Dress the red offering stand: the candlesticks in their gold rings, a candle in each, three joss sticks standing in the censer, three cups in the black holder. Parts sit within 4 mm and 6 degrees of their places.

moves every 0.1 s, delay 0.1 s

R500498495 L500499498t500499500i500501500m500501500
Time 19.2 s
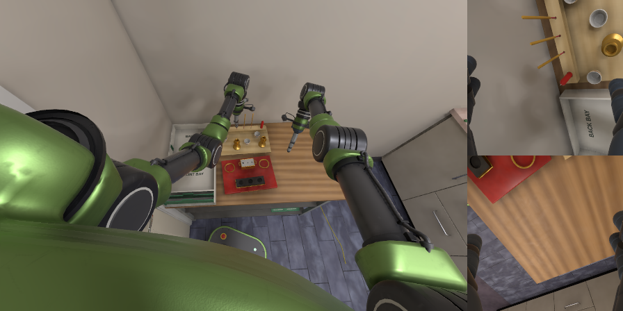C563 R577687372500600500535500594126t500425646i512574647m488574647e571602308 L512687413517588545469548418126t500575645i512426647m488426647e478632321

L497500499500497499500t500491500i500509500m500509500
L492501499499493498500t500488500i500512500m500512500
L483504499498486496500t500489500i500511500m500511500
L476506499496479495500t500489500i500511500m500511500
Re500502499 L466508498494472493500t500489500i500511500m500511500
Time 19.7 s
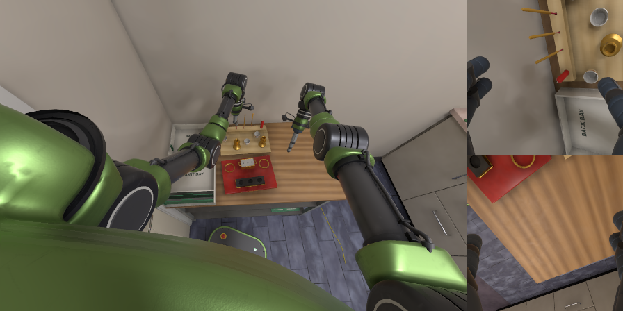C563 R577687372500600500535500594126t500425646i512574647m488574647e571600308 L510687413516588545475548416109t500564646i512438647m488438647e477633321

L458509497492465491500t500489500i500511500m500511500
L452509496491460491500t500489500i500511500m500511500
L449508496490457491500t500489500i500511500m500511500
L448507496489457491500t500489500i500511500m500511500
L447506496489457492500t500489500i500511500m500511500
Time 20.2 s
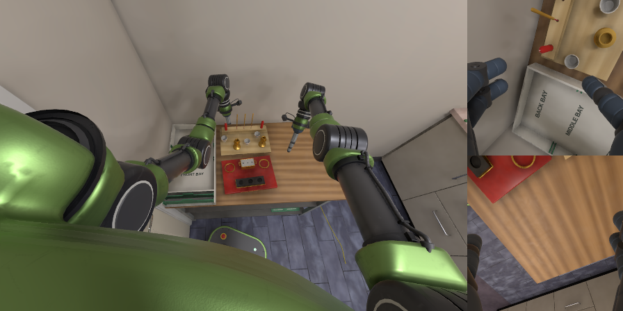C563 R577687372500600500535500594126t500425646i512574647m488574647e571601308 L492692413503592540529537412072t500545646i512456647m488456647e469635321

L447505497489456492500t500489500i500512500m500512500
L447505497489456493500t500488500i500512500m500512500
L447504498488456493500t500495499i500504499m500504499
L447504498488456493500t500484496i500512497m500512497
L448504498488456492500t500495499i500504499m500504499
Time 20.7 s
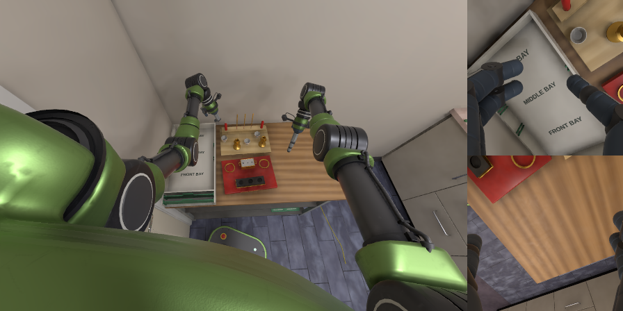C563 R577687372500600500535500594126t500425646i512574647m488574647e571601308 L470694412494597523579519441043t500530645i512470646m488470646e458635322

L450504497489457492500t500489497i500509498m500509498
L454503497490460492500t500505502i500498502m500498502
L461502497491464493500
L469501497492471494500i500496501m500496501
L477501497494477495500i500498500m500498500
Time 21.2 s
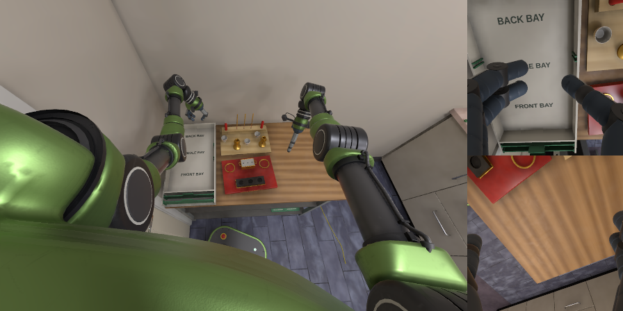C563 R577687372500600500535500594126t500425646i512574647m488574647e572601308 L451696411497600505600503492035t500526645i512474647m488474647e448633323

L485500498496485497500
hold
L498499498
L500499498500499500500
hold
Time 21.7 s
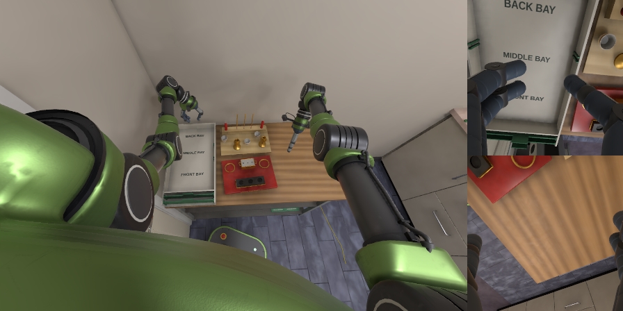C563 R577687372500600500535500594126t500425646i512574647m488574647e572601308 L446697411500600500600500509038t500528646i512473647m488473647e444632324

hold
hold
hold
L501498497
L502497496
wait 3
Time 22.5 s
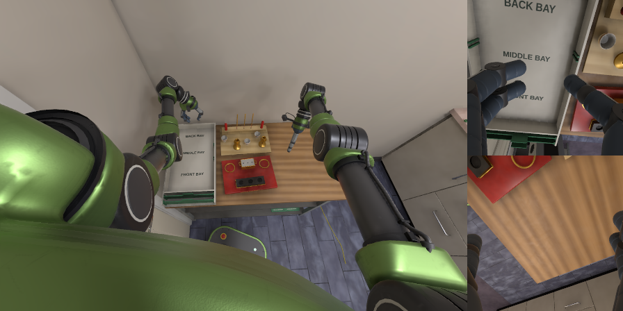C563 R577687372500600500535500594126t500425646i512574647m488574647e572601308 L446696410500600500600500509038t500528646i512473647m488473647e444633323

hold
B500500499
B501497492
B502493478
B503488462
R504499495 B504483448
B505479438
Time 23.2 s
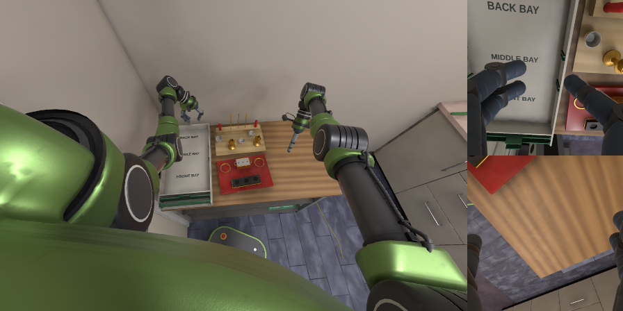C563 R578687372501600500535500594126t500425646i512574647m488574647e574601307 L448697410501600500600499509038t500528646i512473647m488473647e447633323

B506477432
B506477430
B505477431
B505479436
B504482445
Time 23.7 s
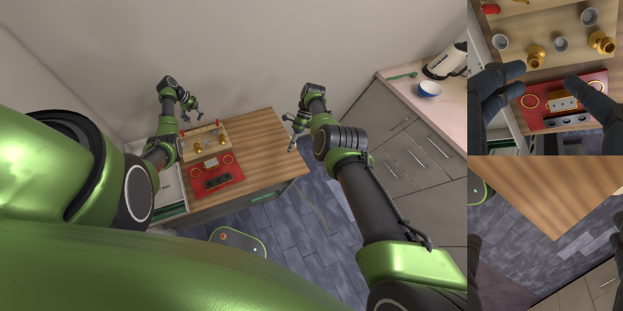C563 R576688372500600499535501594126t500425646i512574647m488574647e570601307 L446696410500600500600500509038t500528646i512473647m488473647e443633322

B503487457
B502491472
B501496487
hold
hold
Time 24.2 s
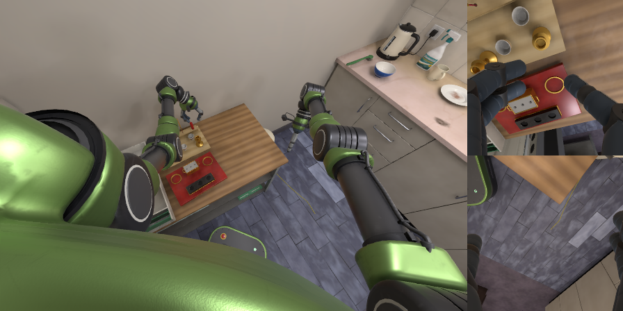C563 R576687372500600500535500594126t500425646i512574647m488574647e570601308 L445696410500600500600500509038t500528646i512473647m488473647e443633323

hold
hold
hold
L503498498
hold
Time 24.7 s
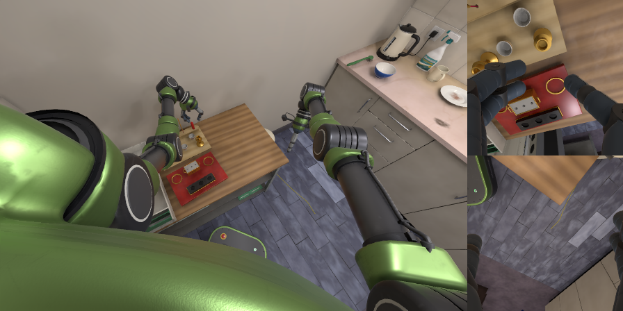C563 R577687372500600500535500594126t500425646i512574647m488574647e572601308 L447696410500600500600500509038t500528646i512473647m488473647e445633323

hold
hold
hold
R500501495e501501501 L501502498e500501503
R501507495e501507501 L502507498e500507503
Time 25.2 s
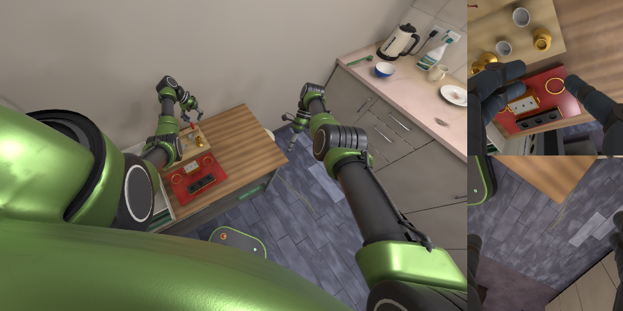C563 R577687372500600500535500594126t500425646i512574647m488574647e572601308 L446697410500600500600500509038t500528646i512473647m488473647e444633323

R502515495e501515501 L502516498e500515503
R501523496e501520502 L501524498e500521503
R500530496e500523502 L500531499e500525504
R500533496e500526502 L500533499e500526504
R500533496e500528501 L500533498e500527503
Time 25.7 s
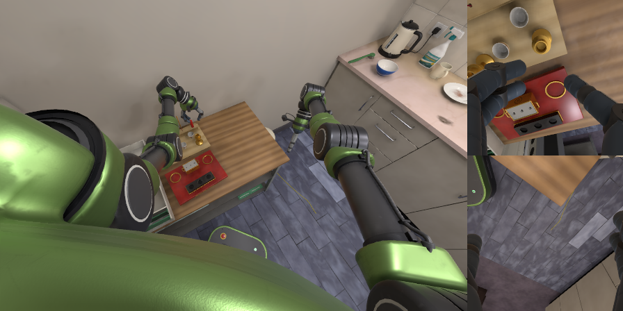C563 R577688372500600500535500594126t500425646i512574647m488574647e571600308 L446697410500600500600500509038t500528646i512473647m488473647e444633323

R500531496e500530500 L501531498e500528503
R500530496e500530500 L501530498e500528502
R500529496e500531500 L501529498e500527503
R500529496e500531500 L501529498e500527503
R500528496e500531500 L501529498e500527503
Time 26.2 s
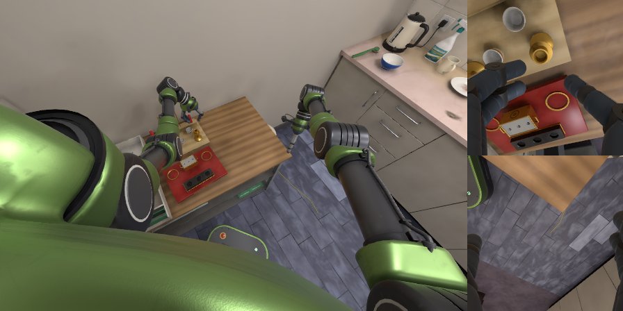C563 R577689372500600500535500594126t500425646i512574647m488574647e572599309 L446698410500600500600500509038t500528646i512473647m488473647e444633323

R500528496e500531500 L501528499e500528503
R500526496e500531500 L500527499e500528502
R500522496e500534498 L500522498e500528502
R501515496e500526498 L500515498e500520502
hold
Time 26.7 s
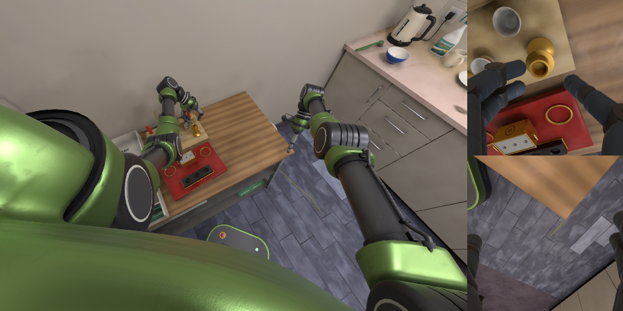C563 R577688372500600500535500594126t500425646i512574647m488574647e572600308 L446697410500600500600500509038t500528646i512473647m488473647e444633323

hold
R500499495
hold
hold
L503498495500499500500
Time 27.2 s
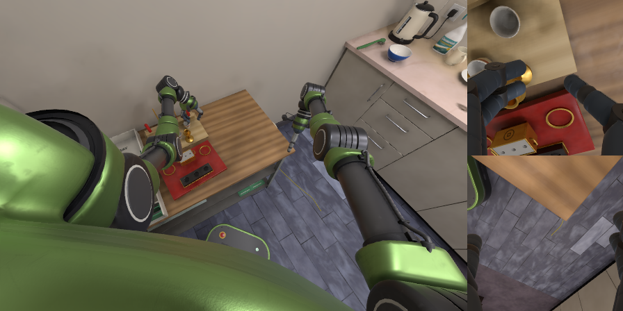C563 R577687372500600500535500594126t500425646i512574647m488574647e572601308 L446696410500600500600500509038t500528646i512473647m488473647e444633323

L505498489500497500500
L510500477500494500500
L515503465500491500500
L521505453500488500500
L525506447500485500500
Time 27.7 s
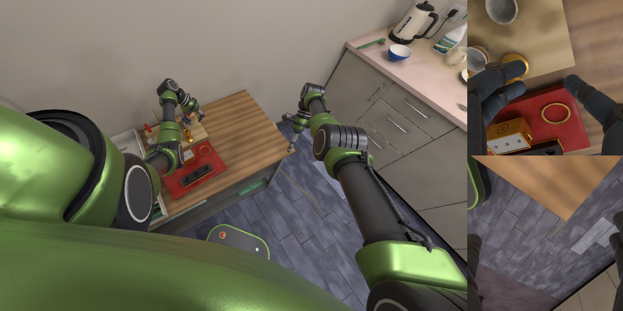C563 R577687372500600500535500594126t500425646i512574647m488574647e572601308 L448696406500600500599500513038t500528646i512473647m488473647e446639316

L524506448500486500500
L522505454500487500500
L517504466500491500500
L512503477500494500500
L507501487
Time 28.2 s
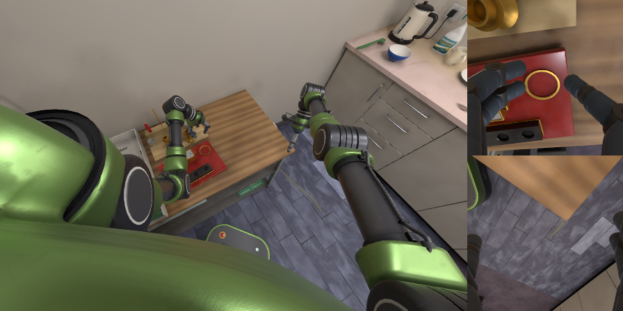C563 R577687372500600500535500594126t500425646i512574647m488574647e571600308 L457699387500600500595500532038t500528646i512473647m488473647e451651295

hold
hold
hold
hold
L500500495t500499500
L501501492t500495499i500503500m500503500
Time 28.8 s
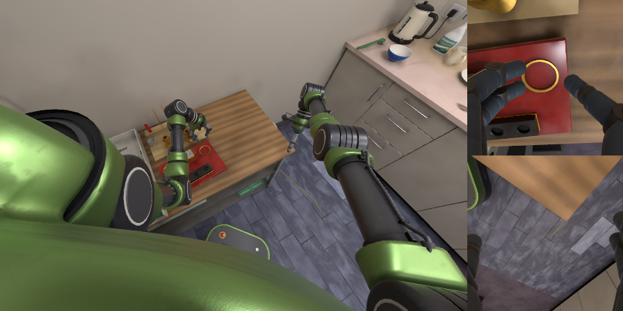C563 R577687372500600500535500594126t500425646i512574647m488574647e571600308 L459700383500600500594500534038t500528646i512473647m488473647e452652291

L501505491t500498500i500502500m500502500
L501509492t500495498i500504499m500504499
L501512494t500501500i500501500m500501500
L501514496
L501512498t500502501
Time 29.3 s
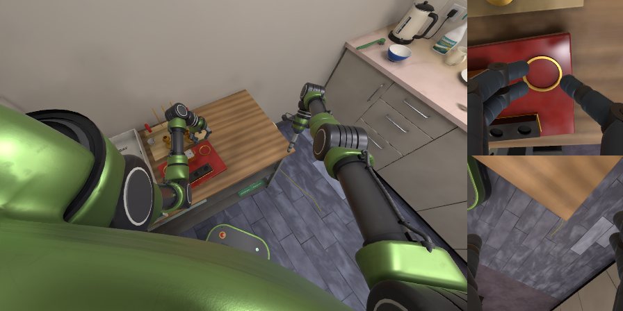C563 R577687372500600500535500594126t500425646i512574647m488574647e571600308 L459703381500600500594500534031t500524645i512476646m488476646e453653289

L501509499
hold
hold
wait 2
Lt500495500i500505500m500505500
hold
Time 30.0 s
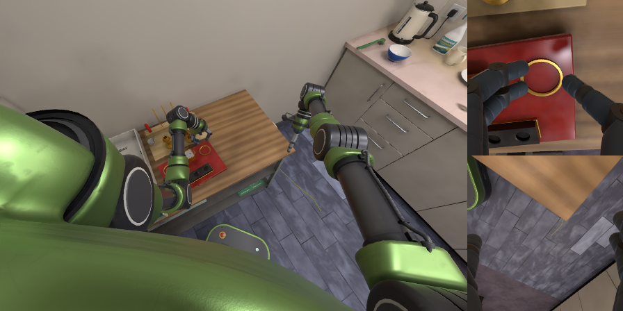C563 R577687372500600500535500594126t500425646i512574647m488574647e571600308 L460706381500600500594500534033t500526646i512476646m488476646e453653288

Lt500495500i500505500m500505500
Lt500495500i500505500m500505500
L500499498t500495500i500505500m500505500
Lt500495500i500505500m500505500
Lt500495500i500505500m500505500
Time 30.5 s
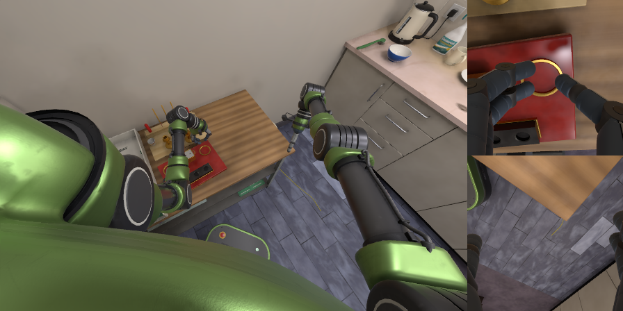C563 R577687372500600500535500594126t500425646i512574647m488574647e571600308 L459706381500600500594500534018t500518646i512483647m488483647e453653288

Lt500495500i500505500m500505500
Lt500495500i500505500m500505500
Lt500495500i500505500m500505500
Lt500495500i500505500m500505500
Lt500495500i500505500m500505500
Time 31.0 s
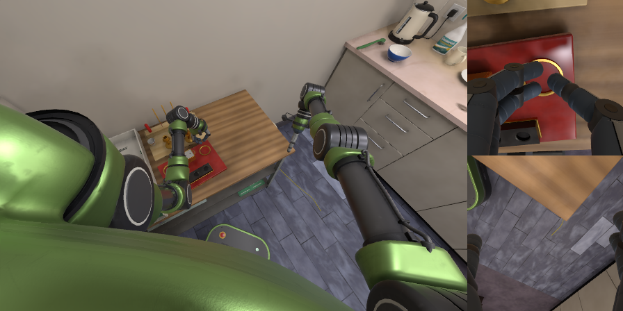C563 R577687372500600500535500594126t500425646i512574647m488574647e571600308 L459706381500600500594500534005t500511646i512489647m488489647e453653288

Lt500498499i500501499m500501499
L501497499t500493497i500505498m500505498
L501494499t500488494i500509496m500509496
L500488499t500486493i500512495m500512495
L501481498t500493497i500506498m500506498
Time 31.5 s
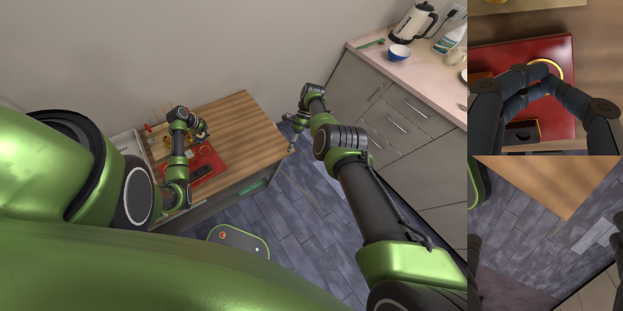C563 R577687372500600500535500594126t500425646i512574647m488574647e571600308 L460705381500600500594500534000t500503644i512496645m488496645e453653288

L502473495t500500501i500501500m500501500
L504474490t500501500i500500501m500500501
L506482483i500501500m500501500
L507492481t500498499
L507498482t500498500
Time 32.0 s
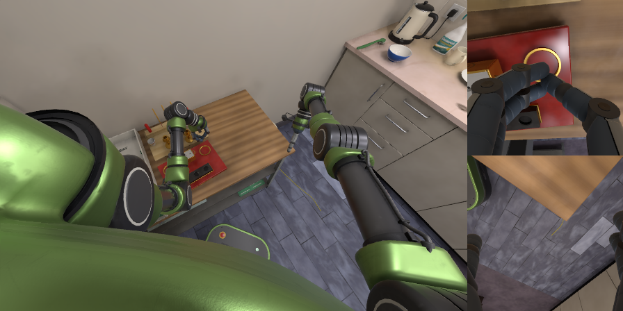C563 R577687372500600500535500594126t500425646i512574647m488574647e572600308 L460698379500600501594500534000t500504644i512495646m488495646e453654286

L505500487
hold
hold
hold
hold
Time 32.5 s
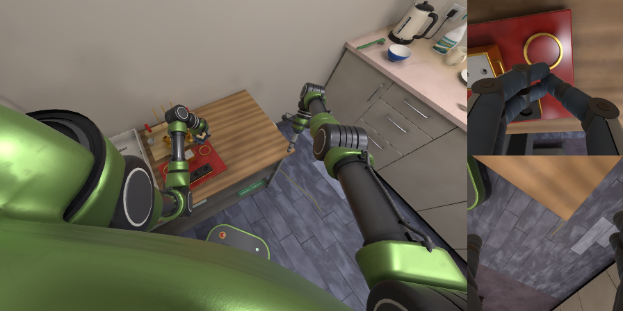C563 R577687372500600500535500594126t500425646i512574647m488574647e571600308 L462697374500600500594500534000t500504645i512496646m488496646e454655282

hold
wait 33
L496497502500499500500t500501500i500499500m500499500
L491496506500498500500t500510501i500490501m500490501
L480497516500497500500t500520500i500483500m500483500
L469499525500495500500t500521500i500480500m500480500
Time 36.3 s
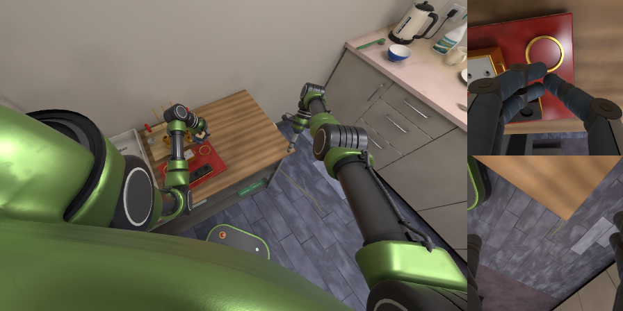C563 R577687372500600500535500594126t500425646i512574647m488574647e571600308 L460696375500600500593500535002t500510645i512491647m488491647e453654283

L459498535500493500500
L452497540500492501500t500507500
L453498539500492501500
L458500534500494501500
L469501525
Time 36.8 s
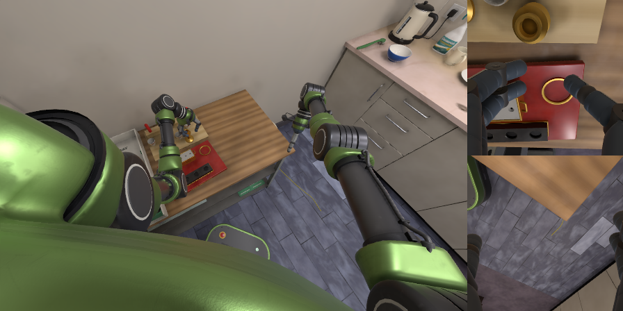C563 R577687372500600500535500594126t500425646i512574647m488574647e572600308 L444696389500600499590500544037t500528645i512474647m488474647e448650296

L479501517
L489500509501499500500
hold
hold
hold
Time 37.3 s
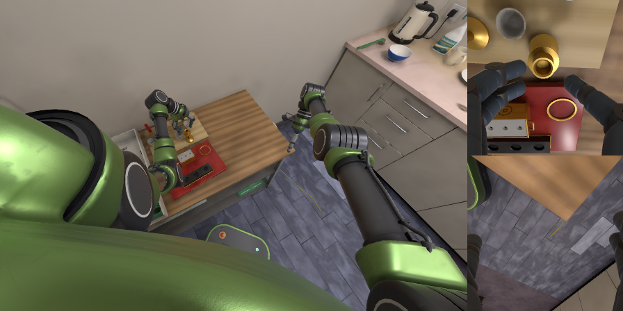C563 R577687372500600500535500594126t500425646i512574647m488574647e572600308 L437697396500600500589500546037t500528645i512473647m488473647e444646304

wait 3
L501499499
hold
hold
L501505499t500498500i500502500m500502500
L500511499t500493499i500505499m500505499
L500518499t500498500i500502500m500502500
L500521498t500493498i500506499m500506499
L500518498t500502500i500499500m500499500
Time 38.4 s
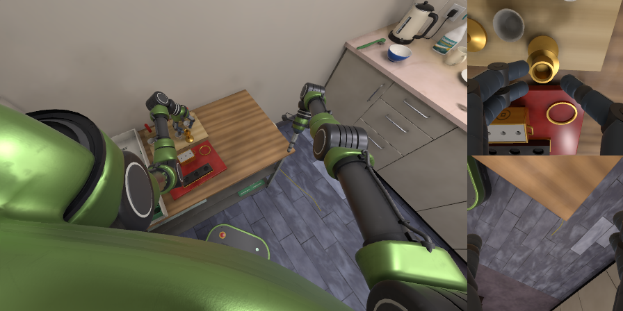C563 R577687372500600500535500594126t500425646i512574647m488574647e572600308 L437700396500600500589500546030t500524645i512476646m488476646e444646304

L500514498
hold
L501503499t500502501
hold
hold
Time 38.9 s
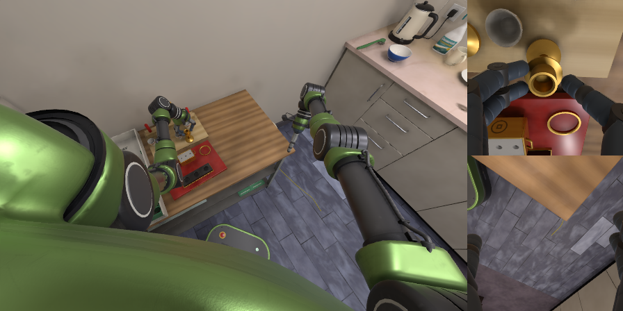C563 R577687372500600500535500594126t500425646i512574647m488574647e572600308 L436706396500600500589500546033t500525645i512476646m488476646e444646304

hold
Lt500496500i500503500m500503500
Lt500495500i500504500m500504500
Lt500495500
Lt500495500i500504500m500504500
Lt500495500i500504501m500504501
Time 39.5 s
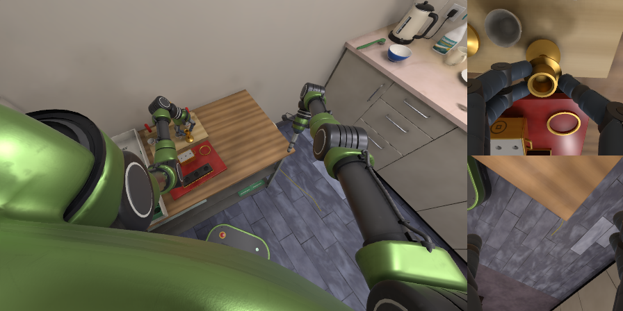C563 R577687372500600500535500594126t500425646i512574647m488574647e572600308 L437706396500600500589500546025t500521646i512479646m488479646e444646304

Lt500495500i500504500m500504500
Lt500500499i500505500m500499500
Lt500494497i500504498m500504498
Lt500488495i500508497m500509497
hold
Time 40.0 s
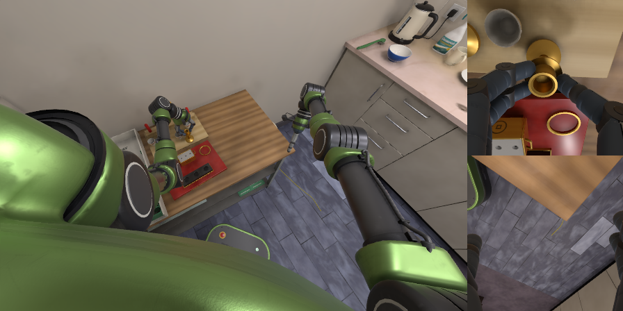C563 R577687372500600500535500594126t500425646i512574647m488574647e572600308 L437706396500600500589500546020t500518645i512482646m488481646e444646304

hold
L500497498
L500496498
L501492498
L503488497500499500500
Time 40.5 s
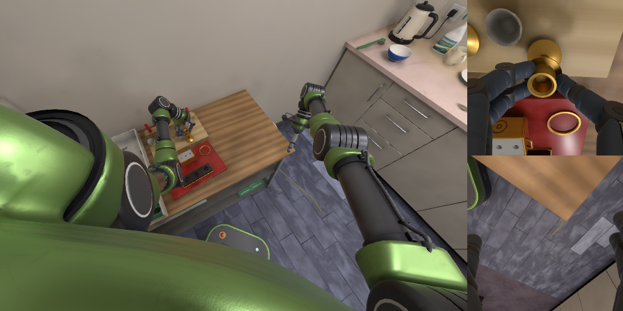C563 R577687372500600500535500594126t500425646i512574647m488574647e572600308 L437706396500600500589500546018t500517645i512482646m488481646e444646304

L510483492500496500500
L518480486500492500500
L529477477500487500500t500489496i500508497m500509497
L538478469500483500500t500488496i500510497m500511497
L545483464500481500500t500486495i500511496m500512496
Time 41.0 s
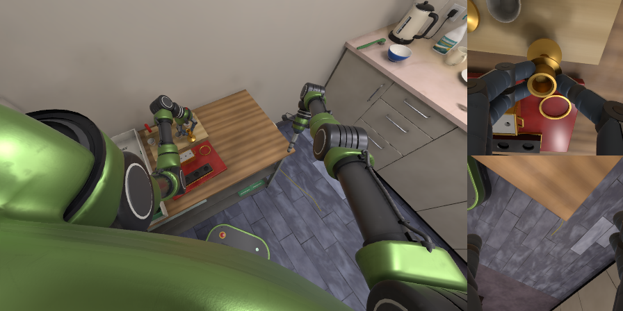C563 R577687372500600500535500594126t500425646i512574647m488574647e572600308 L443699391500600500584500555018t500517645i512482646m488481646e447649298

L546489461500480500500i500512496
L542495464500482500500m500513496
L535500468500485500500
L525502475500489500500
L516503482500493500500
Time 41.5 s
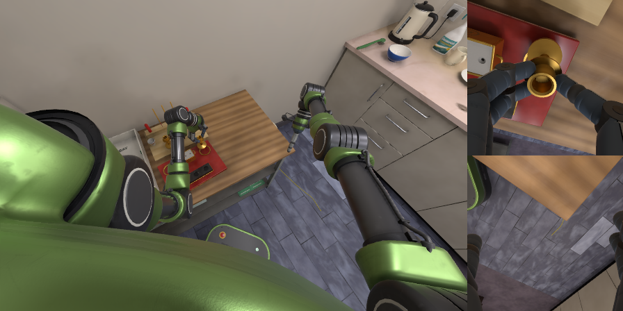C563 R577687372500600500535500594126t500425646i512574647m488574647e571600308 L459696378500600500568500574018t500517645i512482646m488482647e454655281

L509501489500496500500
hold
hold
hold
hold
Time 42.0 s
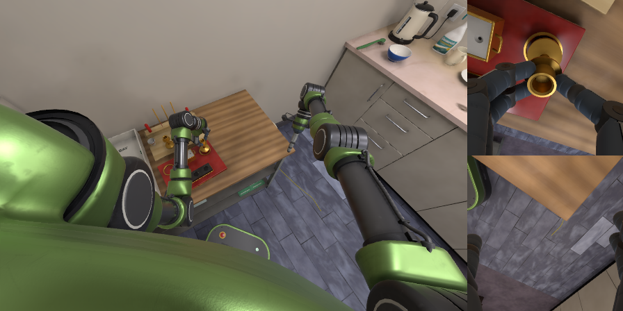C563 R577687372500600500535500594126t500425646i512574647m488574647e571600308 L462697374500600500564500577018t500517645i512482646m488482647e455656275

L500502499499500500500
L500506499497500501500
L501511499
L501513499
L501511499499500500500
L500508499
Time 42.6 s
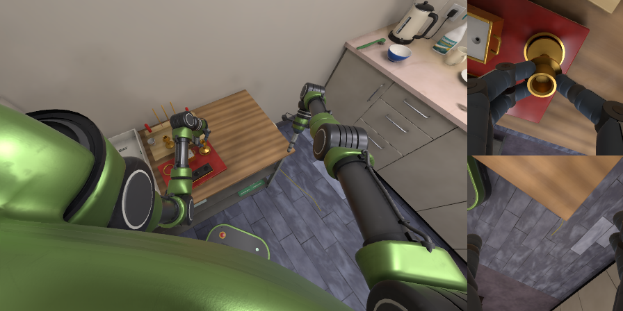C563 R577687372500600500535500594126t500425646i512574647m488574647e572600308 L462700374499600497564503577018t500517645i512482646m488482647e455656276

hold
hold
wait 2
Lt500493498i500506498m500506498
Lt500501500i500501500m500501500
L500498499t500502500i500499500m500499500
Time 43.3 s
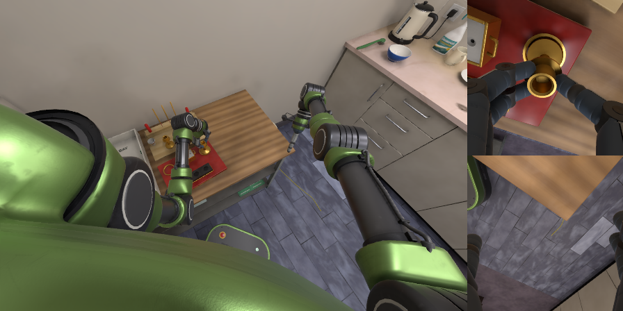C563 R577687372500600500535500594126t500425646i512574647m488574647e571600309 L462702374499600497564503577018t500517645i512482646m488481647e455656277

L500496499t500502500i500497500m500497500
L500491499t500503500i500496500m500496500
L500486499t500508500i500492500m500493500
L496483500
L490482501500499500500
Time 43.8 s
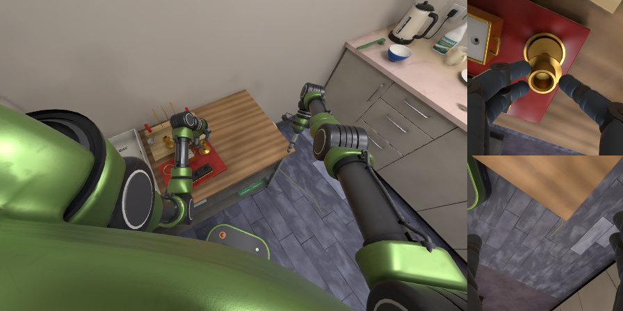C563 R577687372500600500535500594126t500425646i512574647m488574647e571600308 L462699374499600497564503577032t500524645i512476647m488475647e455656277

L476485505500498500500
L462490508501497500500
L448494511501496500500t500501500
L439497512501496500500
L434498512501495500500
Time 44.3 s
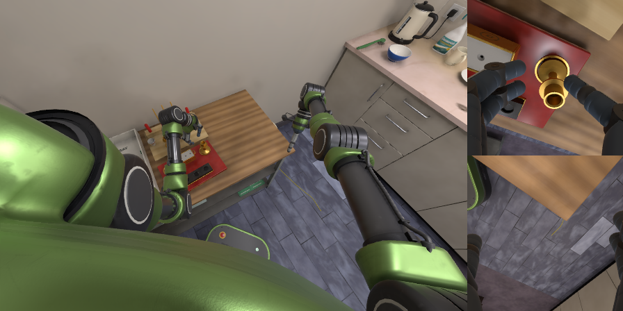C563 R577687372500600500535500594126t500425646i512574647m488574647e571600308 L449695377500600497561502579038t500528645i512473647m488473647e453655280

L432498511502495500500
L432500510502494500500
L433501509502495500500
L439503509501496501500
L448504509501497501500
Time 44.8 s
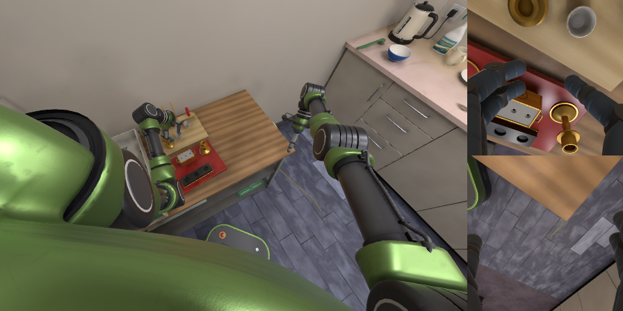C563 R577687372500600500535500594126t500425646i512574647m488574647e572600308 L422695382501600499555500583038t500528645i512473647m488473647e446653288

L462503508
L474502505
L486501502
L494500500500499500500
hold
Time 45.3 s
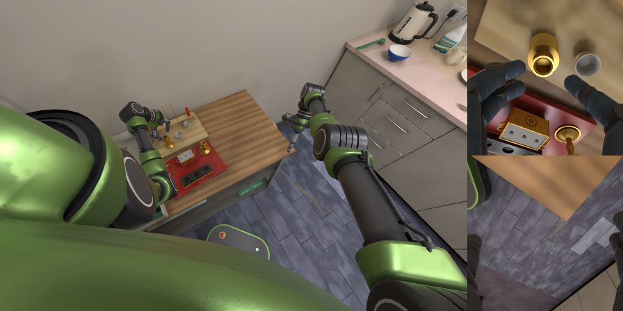C563 R577687372500600500535500594126t500425646i512574647m488574647e572600308 L409697385500600500554500584038t500528645i512473647m488473647e439650293

L500499499
hold
hold
L500504499t500499500i500501500m500502500
L500510499t500494499i500505499m500506499
L500517499t500498500i500502500m500502500
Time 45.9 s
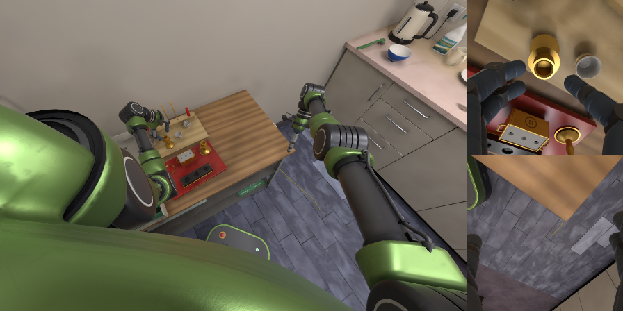C563 R577687372500600500535500594126t500425646i512574647m488574647e572600308 L408698385500600499553500585037t500528645i512473647m488474647e439650294

L500521499t500493498i500507498m500507498
L501519499t500501501i500500501m500499500
L501514499
Li500498501
L501503499i500499500
